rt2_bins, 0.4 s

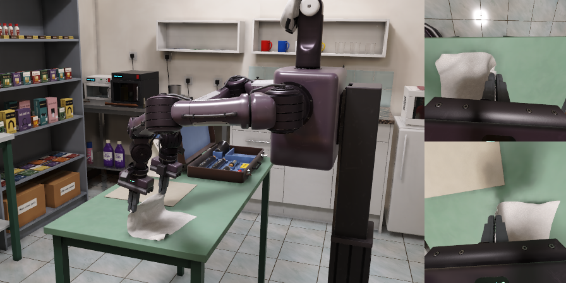R 585 -103 86, 17 -1 -98, -98 4 -17, 2. L 594 98 88, 18 0 -98, 98 -4 18, 2. Base. Camera -143 1285 650, 35 -91 -23, -93 -36 2

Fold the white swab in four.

0 76 130 107 126 82 129 255 81 129 106 127 81 129 255 128 128 128
